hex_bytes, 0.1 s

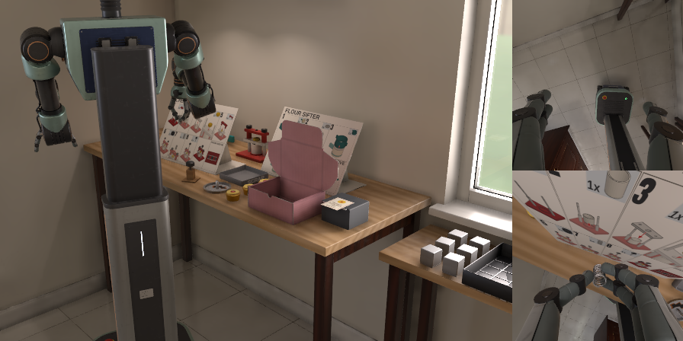R -348 586 2455, -9 100 4, 93 10 -35, 9, tips 0 -14 145, 12 13 146, -12 11 146. L -824 637 2202, 0 100 0, 93 0 37, 126, tips 0 75 145, 12 -74 147, -12 -74 147. Base. Camera 796, 0 32 95, 100 1 0

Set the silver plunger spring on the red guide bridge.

8618B471880E7F8802FFE800800800800800800800800800800800800800800800000800800800800800800800800800800800800
